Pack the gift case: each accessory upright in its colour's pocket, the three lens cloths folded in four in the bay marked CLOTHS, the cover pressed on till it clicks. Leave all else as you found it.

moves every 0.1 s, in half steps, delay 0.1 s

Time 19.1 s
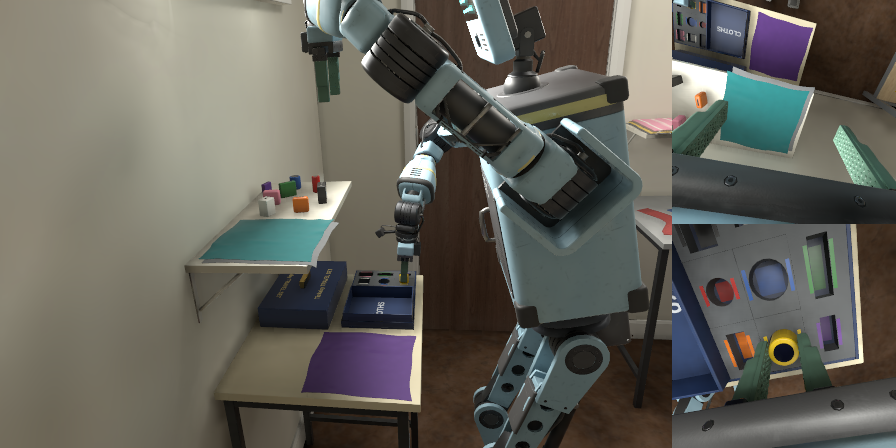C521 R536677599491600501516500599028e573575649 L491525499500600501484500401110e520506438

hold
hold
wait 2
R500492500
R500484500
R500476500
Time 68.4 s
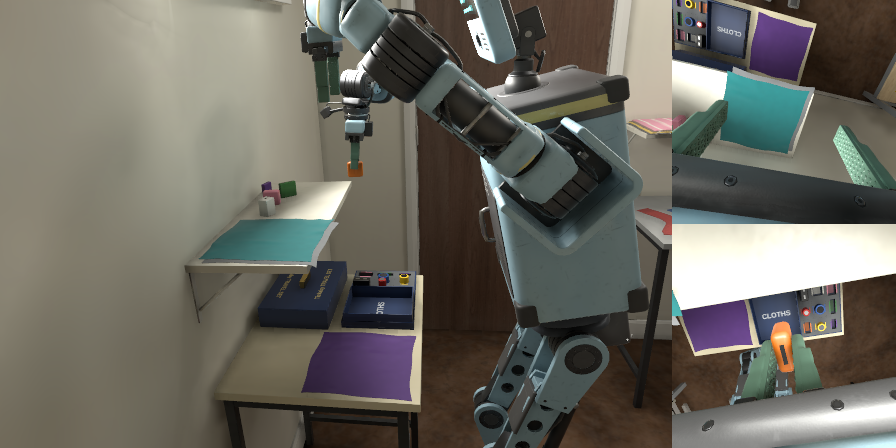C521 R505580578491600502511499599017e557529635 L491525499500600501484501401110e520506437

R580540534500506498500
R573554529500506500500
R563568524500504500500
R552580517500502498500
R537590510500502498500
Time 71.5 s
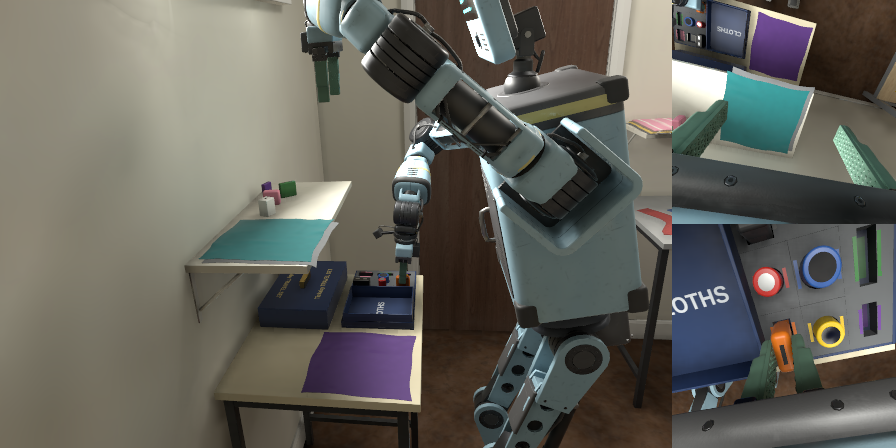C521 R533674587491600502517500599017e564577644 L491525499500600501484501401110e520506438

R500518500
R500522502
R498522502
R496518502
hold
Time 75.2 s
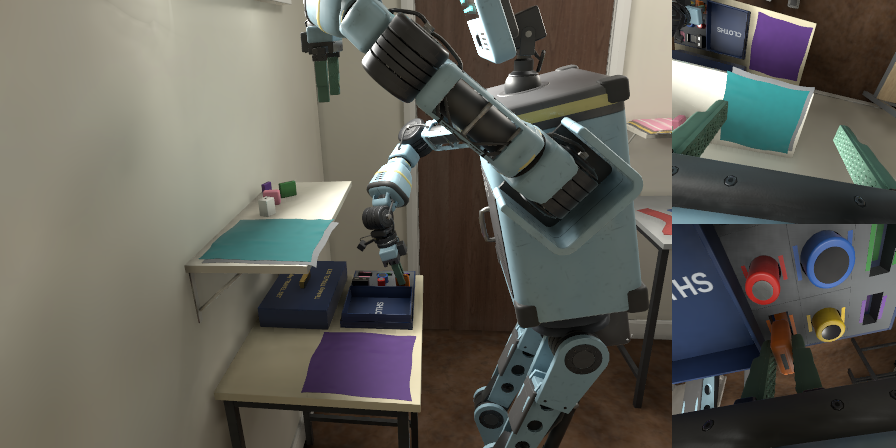C521 R533674587530595495516500599017e554575638 L491525499500600501484501401110e521506437

R500506500
R500508500
R500506500
R500504500
R498502502
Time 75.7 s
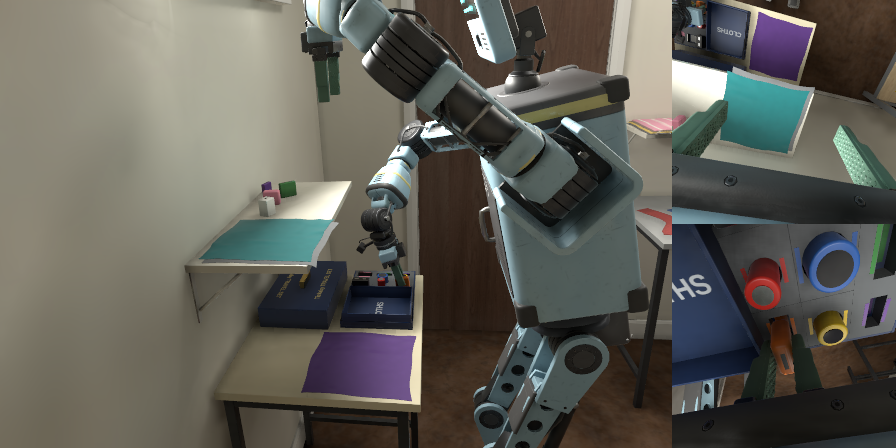C521 R533675587531595494516500599017e554576637 L491525499500600501484500401110e521506437

R496500502
R496500500
R498502500502500502500
R500502500503500506500
R502502498501500508500
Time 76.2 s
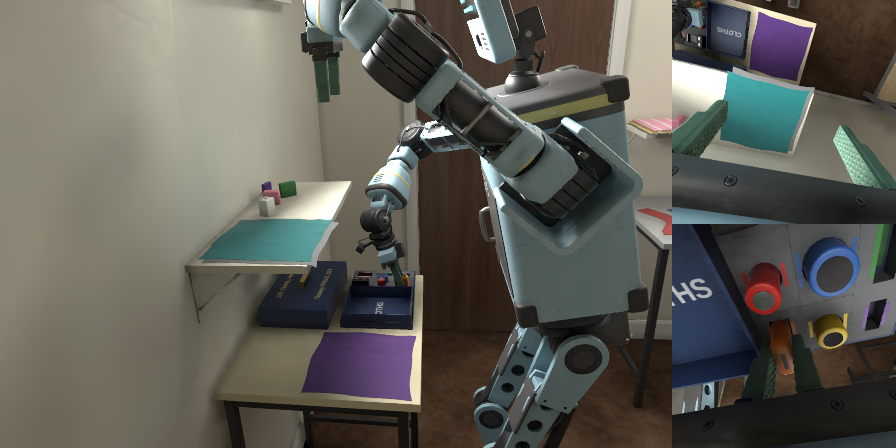C521 R533676587530595495516500599017e554576637 L491525499500600501484500401110e521506437

R502504500501500508500
R502504500501500508500
R502504500501500508500
R502504500501500508500
R502504500501500506500
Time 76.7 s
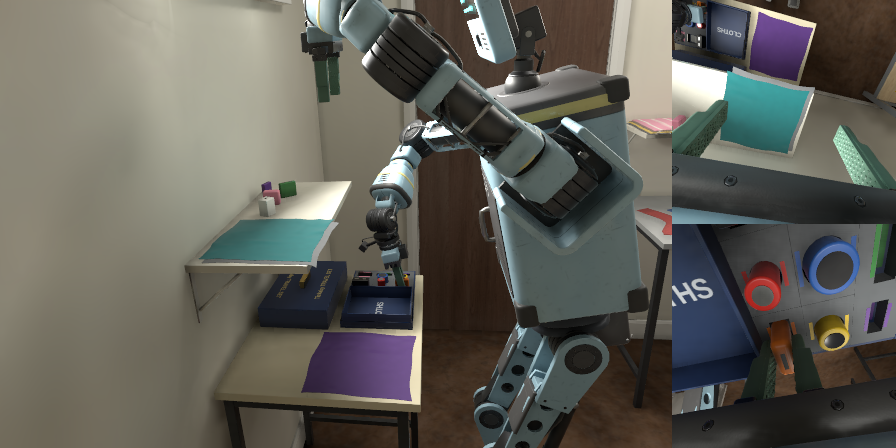C521 R533677587523597496516500599017e556576639 L491525499500600501484501401110e521506437

R502506500500500504500
R500508500
R500508500
R500506500
R500504500
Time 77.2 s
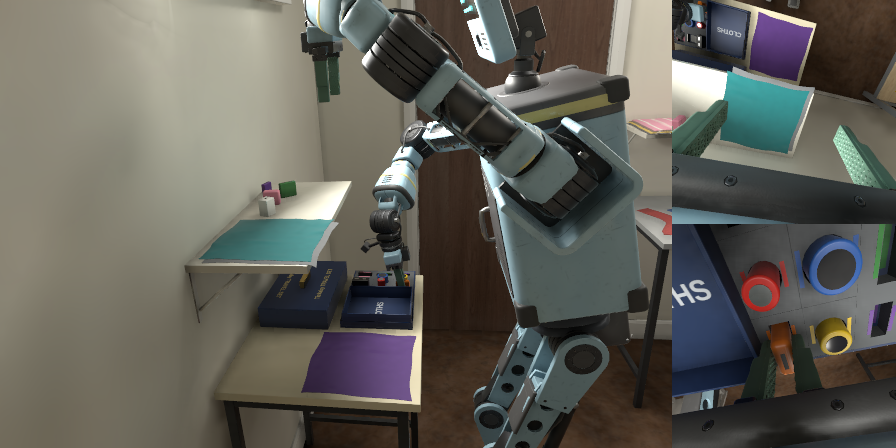C521 R533678587520598496516501599017e556577639 L491525499500600501484501401110e521506437

hold
hold
R500500500502500500505
hold
hold
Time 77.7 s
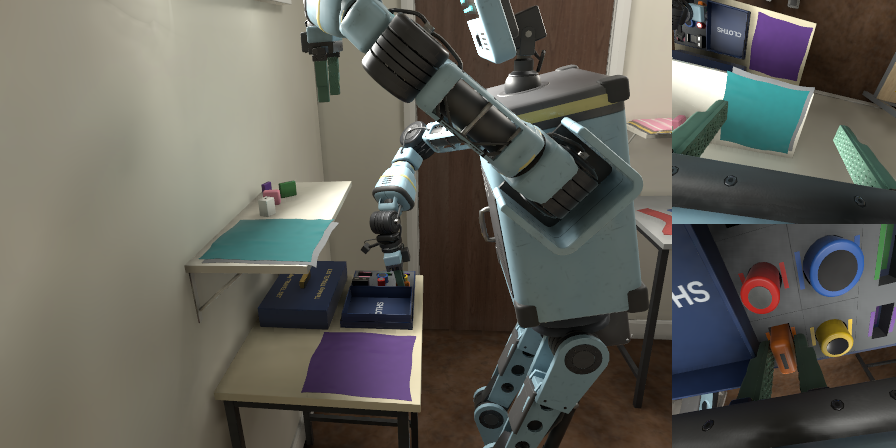C521 R533679587520598497516500599022e556577639 L491525499500600501484500401110e521506437

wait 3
R500492500
R500484500
R500474500e503480508
R500464500e503476510
R500450500500498500500e509472513
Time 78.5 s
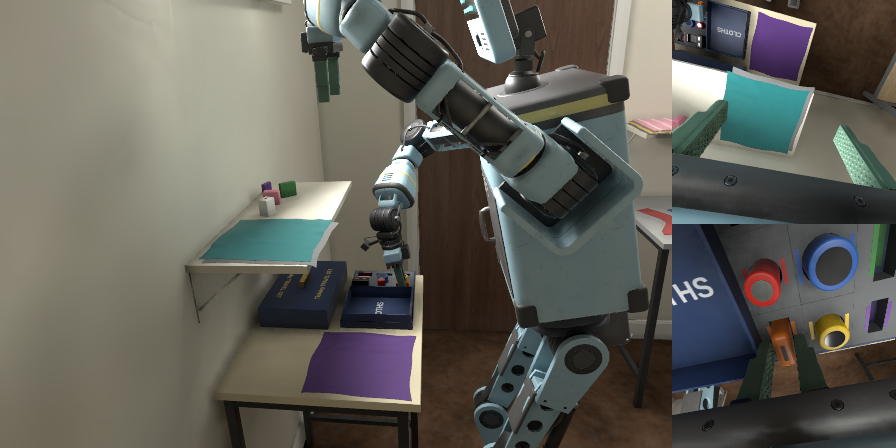C521 R533676587520598497516500599022e556575639 L491525499500600501484500401110e520506437

R498438498500494502504e511466513
R495422492501488506500e511458513
R495414488501484508503e509456511
R492408485501480510500e511454511
R492404485501478510504e511454507
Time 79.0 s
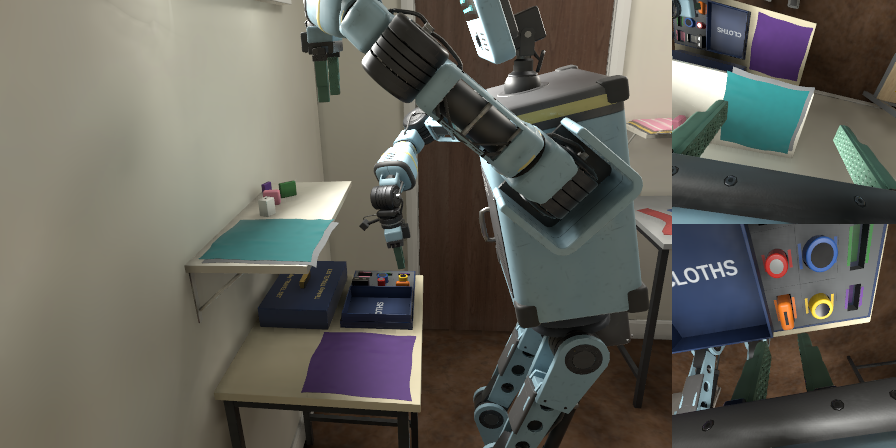C521 R532654585515599499507500600029e560563644 L491525499500600500484500401110e520506438

R492402483499476510500e511452505
R492406483499476510503e509454505
R492404483499478510500e510454503
R492402483499478510503e512456503
R490402483499476510500e512454501
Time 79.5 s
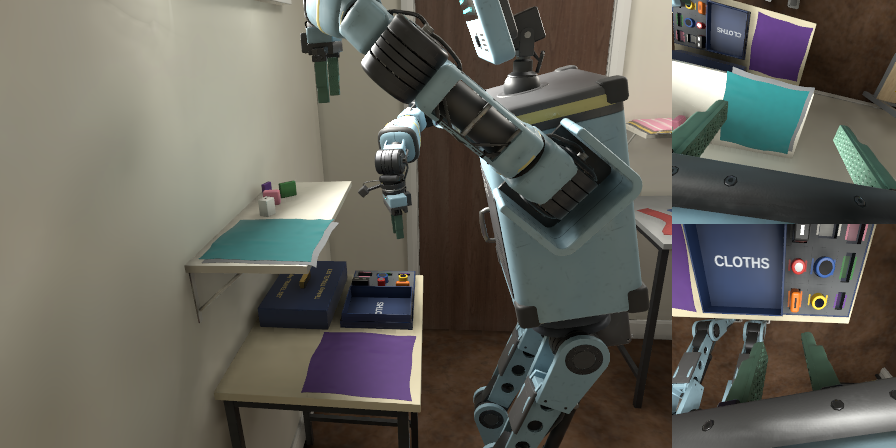C521 R530630581506600501487500599036e562552645 L490525499500600500484500401110e520506438

R492406483497476510504e512460499
R490404481497478510500e512458499
R488406481497478510503e510458495
R478406480495476511500e505462491
R466410479495474511500e499464488
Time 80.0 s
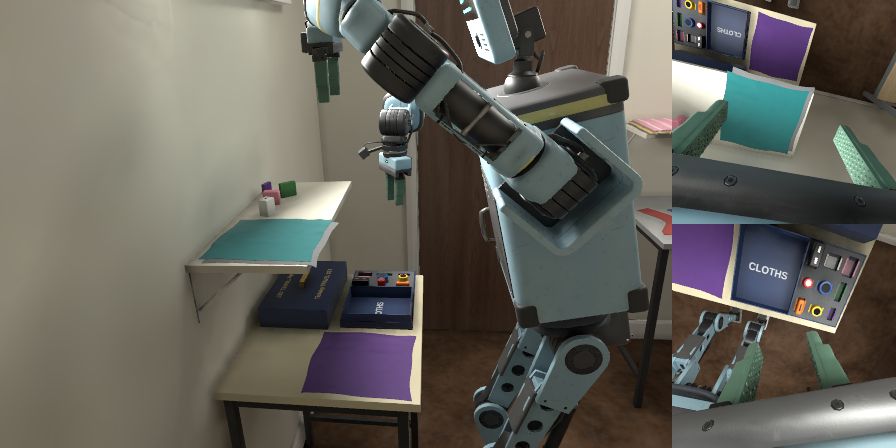C521 R528603576495600498465500594046e566540644 L491525499500600500484500401110e520506438

R452420479495474511500e488468483
R436426478493474511504
R422442480493476511500
R412456481493478511500
R408474481493480509500
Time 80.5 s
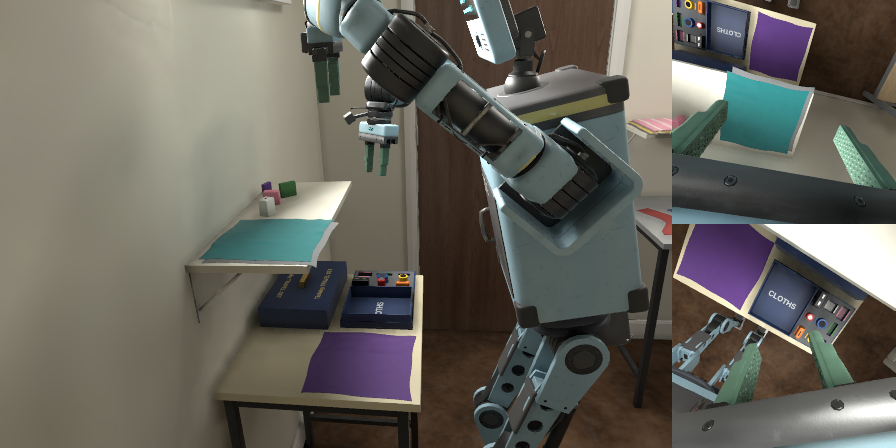C521 R511581569486598490442500581050e559533638 L491525499500600500484500401110e520506438

R402484484493482509500e454500466
R400492486495482509500e454502464
R400496488495484507500e452506461
R398496488495484507500
R400498486495484509500
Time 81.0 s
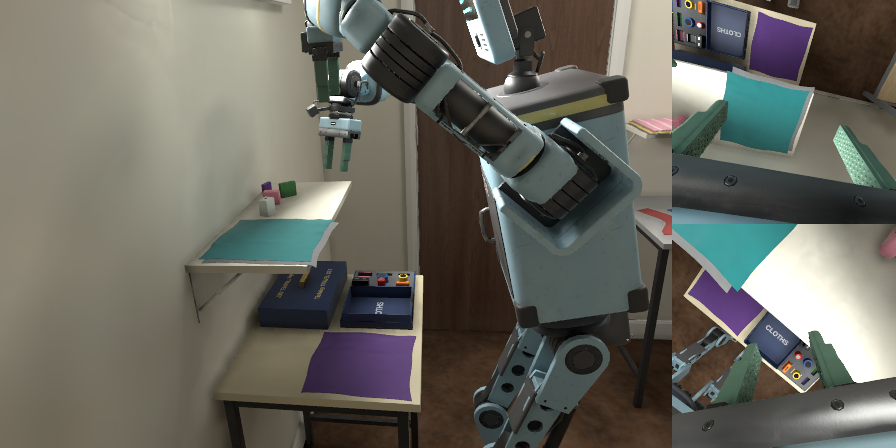C521 R487577565483597482430501571050e549533630 L491525499500600500484500401110e520506438

R400500486495486507500
R400498488493486507500
R400498488493484507500
R400500488495484507500
R408512487495486507500e450532419
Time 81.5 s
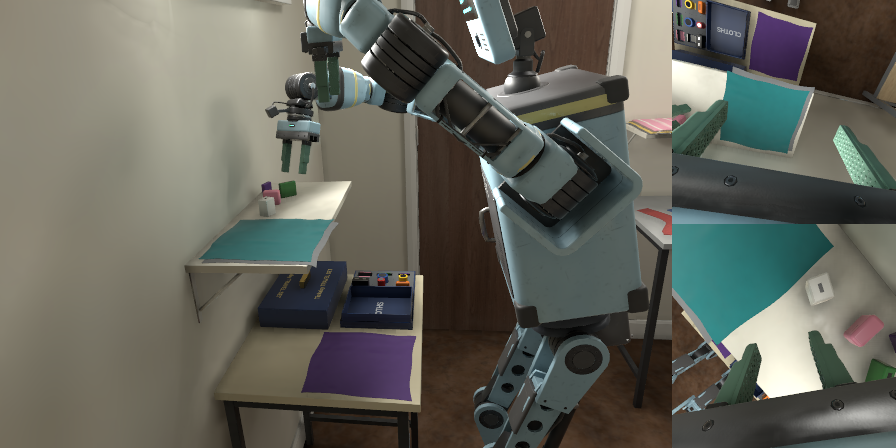C521 R457576561481594472418501558050e532539609 L491525500500600500484500401110e520506438

R423530490495488507500
R449546495
R476548498500498502500
R492538501
R498524500
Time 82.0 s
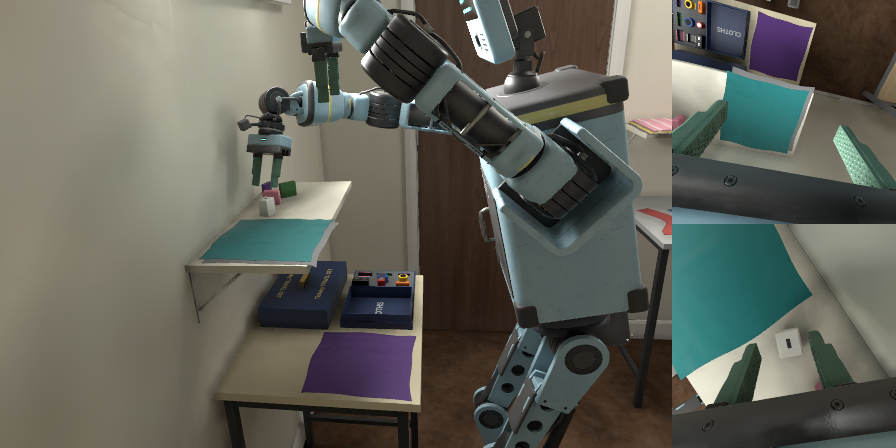C521 R442584559481593468414500551050e526546598 L490525499500600501484500401110e520506438

R500510500
hold
hold
hold
R500504502
R500510502
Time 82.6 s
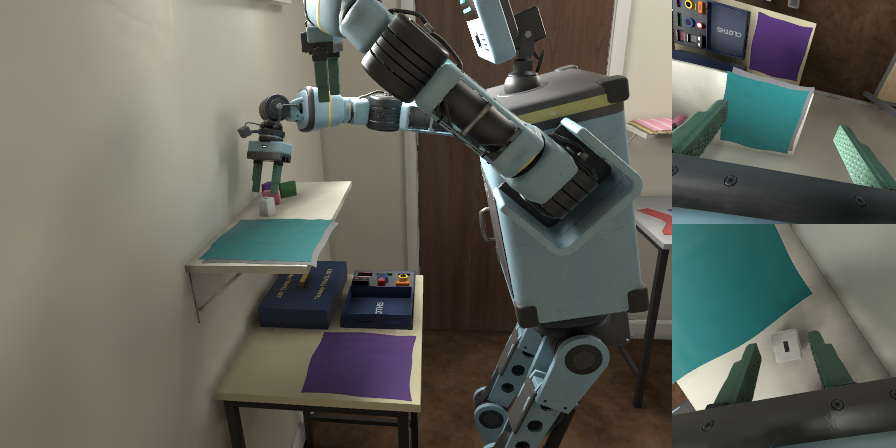C521 R442587559481593468414500552050e526548599 L491525499500600501484500401110e520506437

R498518500
R498524500498500500500
R500528500
R500526502
R500520500
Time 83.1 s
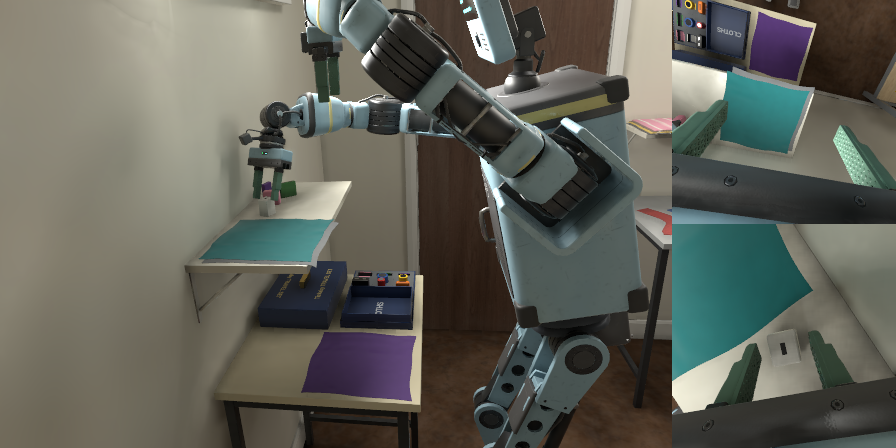C521 R442593559481593468414500552050e526550600 L491525499500600501484501401110e520506438

R500512498
hold
hold
R500500500500500500497
hold
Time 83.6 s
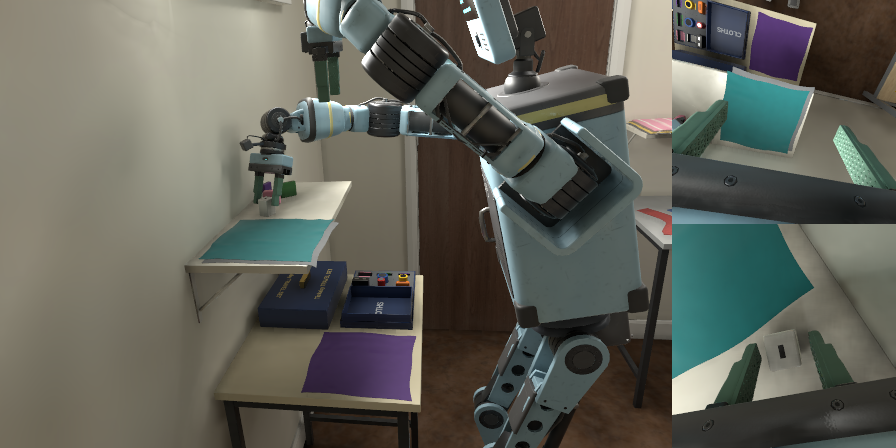C521 R442596559481593468414500552050e526552600 L491525499500600501484501401110e520506437

R500500500500500500497
hold
R500500500500500500497
hold
R500500500500500500497
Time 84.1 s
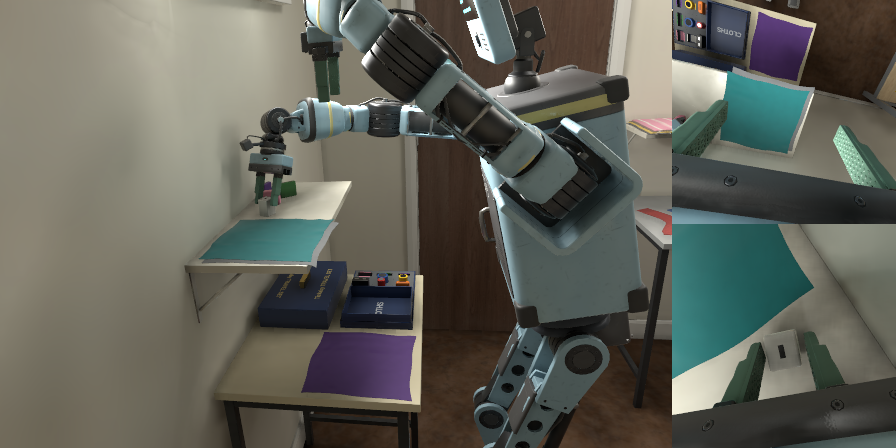C521 R442596559481593468414500552041e526552600 L491525499500600501484501401110e520506438

hold
R500500500500500500497
hold
R500500500500500500497
hold
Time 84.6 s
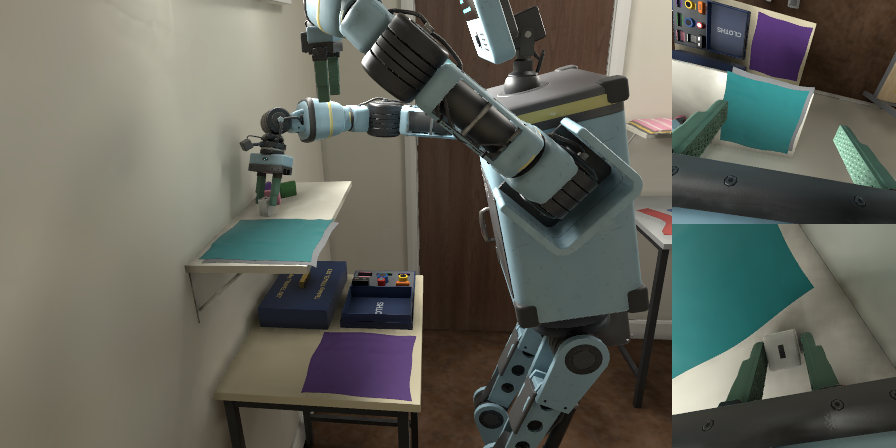C521 R442596559481593468414500552032e526552600 L491525499500600501484500401110e520506438

R500500500500500500497
hold
R500500500500500500497
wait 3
R500492500
R500484500
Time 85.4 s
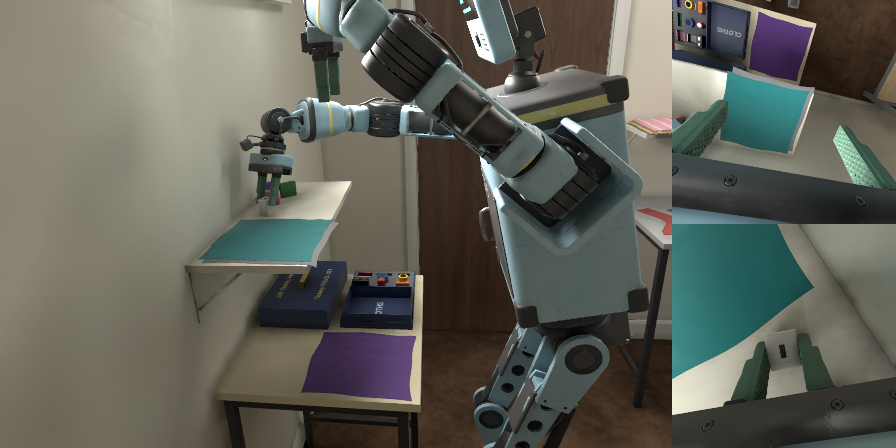C521 R442596559481593468414500552029e526552600 L491525499500600501484500401110e520506438

R500470500
R502460500
R504446502
R509436507500504500500
R528442519500516502500
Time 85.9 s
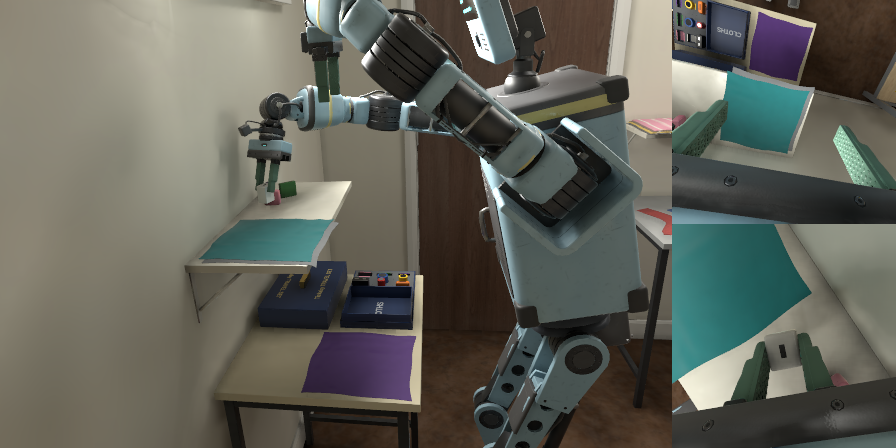C521 R443583559480593468415500553029e526545599 L491525499500600501484501401110e520506437

R552460533498526502500
R562482542498532500500
R567494544498534500500
R568502541498534502500
R566504542496534502500
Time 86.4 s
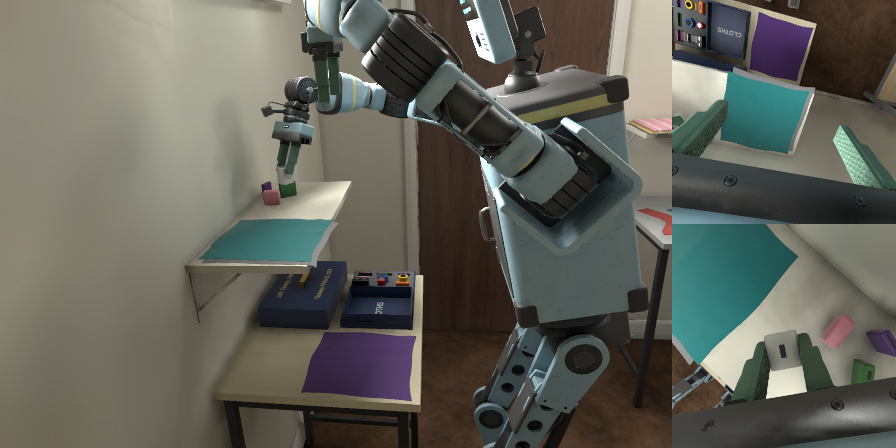C521 R457577569470592473432499573029e537542619 L491525500500600501484501401110e520506438

R566504542496534500500
R566502542498534500500
R566502542500534500500
R567502544500534502500e563492546
R567504544498534502500
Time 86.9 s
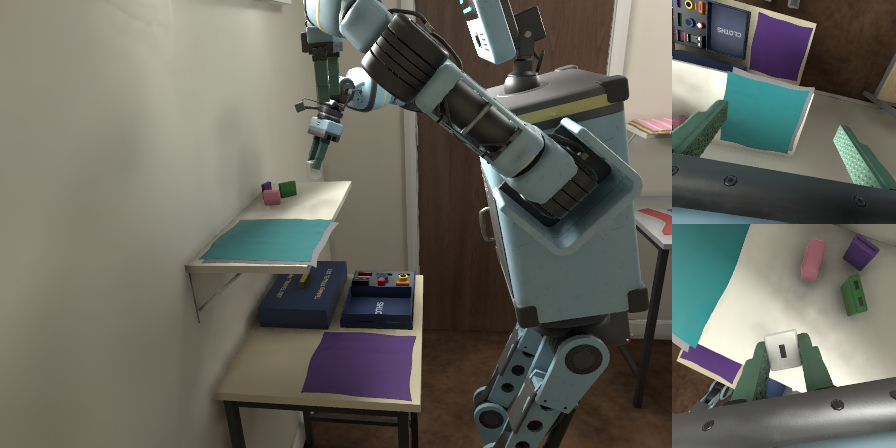C521 R477578582460590484462499592029e557541640 L491525499500600501484501401110e520506438

R569502543498534502500
R567502544500534502500
R567508544500534500500
R567520544500534500500
R567536544500534502500
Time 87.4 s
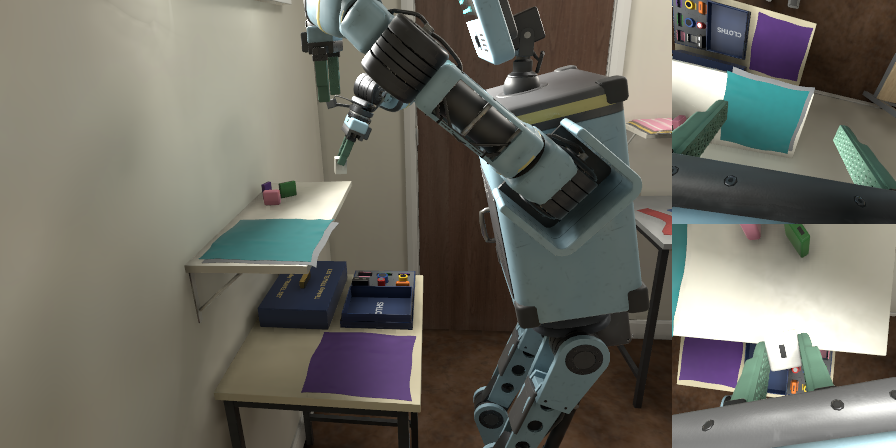C521 R496581594454589498494499600029e575543649 L491525499500600501484501401110e520506438

R560554540500530502500
R552570535500524500500
R539584524500518500500e537530512
R524592516500512500500e523528508
R513594509500506500500e511530505
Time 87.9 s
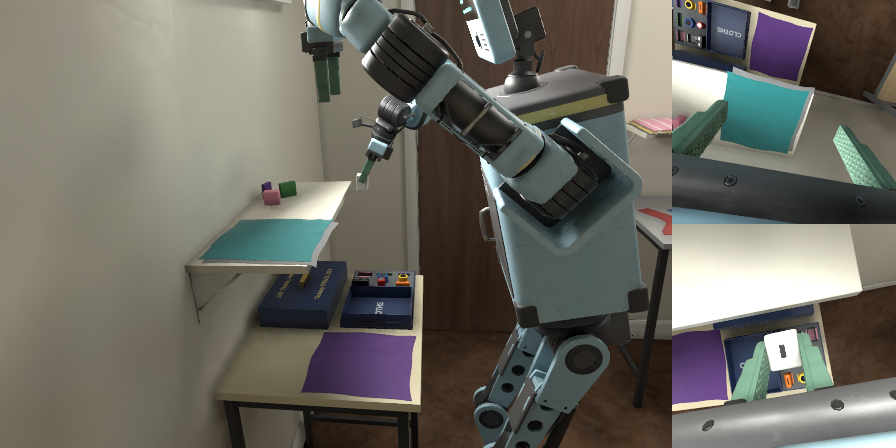C521 R508598602453588507514500599029e586550654 L491525500500600501484501401110e520506438

R506598503500504500500e498530502
R502594500
R502596500
R500596500
R500594500
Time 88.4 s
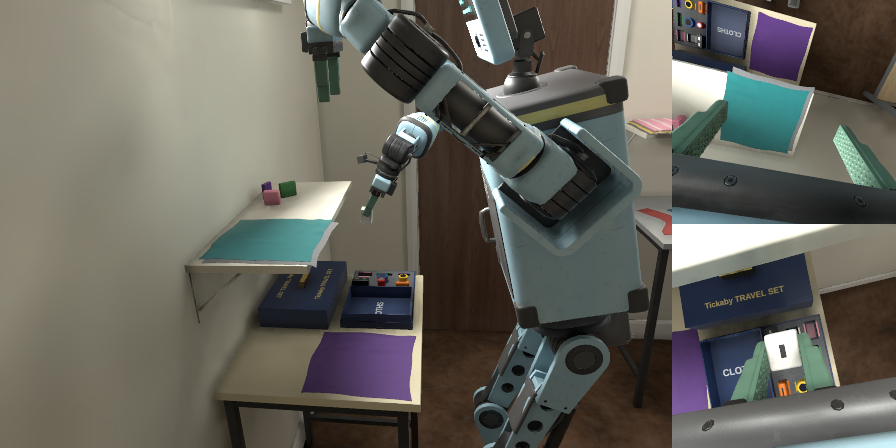C521 R509627603453588508517499599029e584561654 L491525499500600501484501401110e520506438

R500596500e477528492
R498596500e473528491
R490592501e469532487
R484590504e464534485
R476574504
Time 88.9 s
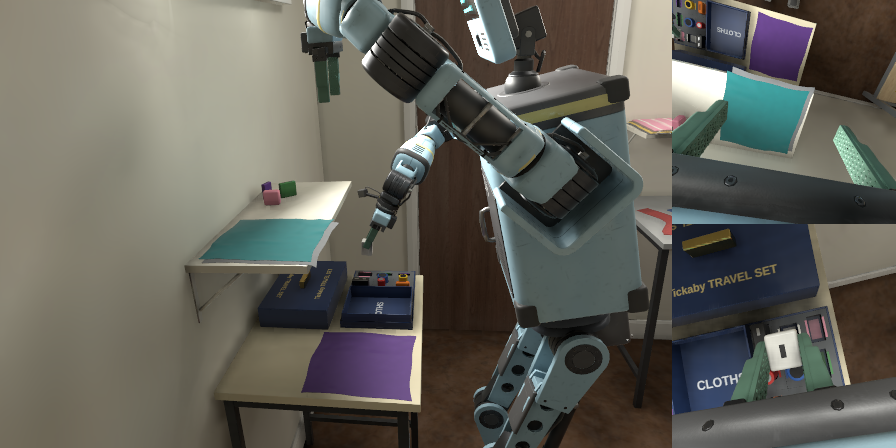C521 R507651603453588508516499599029e578567652 L491525499500600500484500401110e520506438

R476558504
R482542502
R492536501
R498532500
R500530502
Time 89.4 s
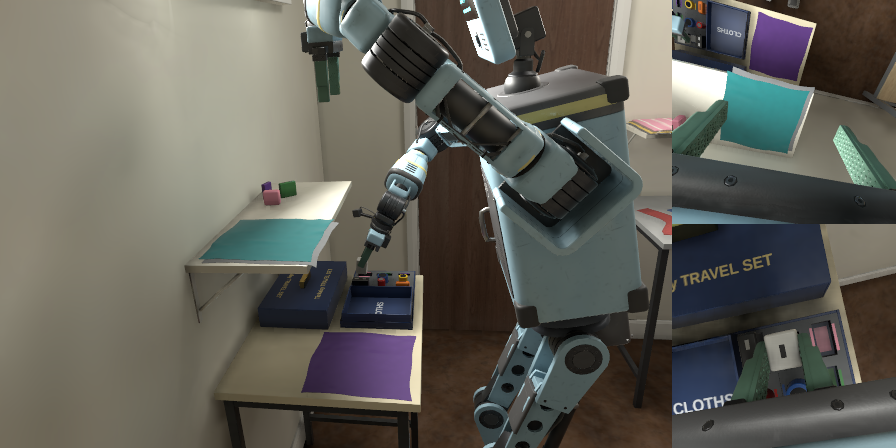C521 R503665604454588508516499599029e571574648 L491525499500600501484500401110e520506437

R500524500
R500516500
R502508500
hold
R500500500
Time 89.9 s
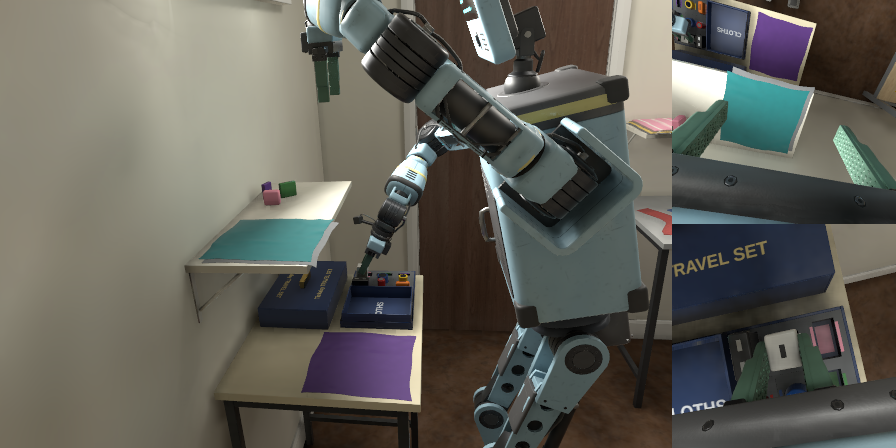C521 R503670604453588508516499599029e570578647 L491525499500600501484500401110e520506438

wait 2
R500502500
hold
R500504502
R500504502e494496499
R500504500
